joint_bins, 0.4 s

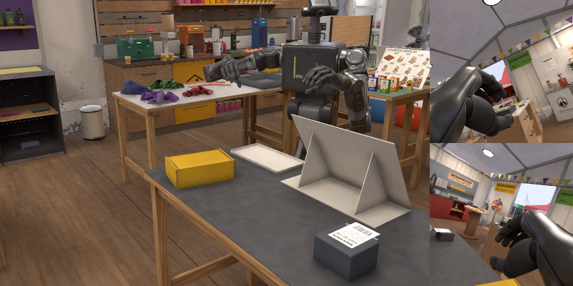R joints 66 56 -56 114 40 -27 57, 558 -129 347, 52 57 -64, 68 18 71, 24, tips 15 27 125, 21 66 126, 4 66 125, -12 67 122, -27 69 109. L joints 39 15 1 101 47 -40 -8, 637 200 372, 79 -45 -42, -47 0 -88, 29, tips 15 -25 124, 21 -69 125, 4 -69 126, -13 -70 122, -27 -72 109. Torso joints 307. Base. Camera 2005 681 643, -80 -51 -32, -54 84 -2

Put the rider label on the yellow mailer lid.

128 129 128 128 129 129 128 64 128 128 128 128 128 128 128 128 128 128 128 128 128 128 128 128 128 128 128 127 128 128 78 128 128 128 128 128 128 128 128 128 128 128 128 128 128 128 128 150 186 118
